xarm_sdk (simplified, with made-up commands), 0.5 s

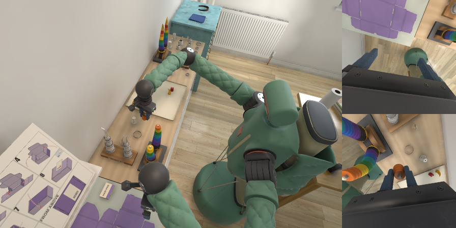R 717 86 245, 0 0 -100, 95 -30 0, 29. L 545 524 348, 0 0 -100, 0 -100 0, 110. Base. Camera 502 732 1102, 7 -63 -77, -97 -23 10
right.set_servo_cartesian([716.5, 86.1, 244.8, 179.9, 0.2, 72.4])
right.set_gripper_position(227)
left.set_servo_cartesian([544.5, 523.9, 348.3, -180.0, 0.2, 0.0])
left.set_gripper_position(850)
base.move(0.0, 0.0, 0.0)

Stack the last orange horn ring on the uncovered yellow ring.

right.set_servo_cartesian([654.9, 210.7, 289.6, 179.9, 0.1, 72.5])
right.set_gripper_position(0)
left.set_servo_cartesian([544.1, 524.1, 348.5, -180.0, 0.1, 0.0])
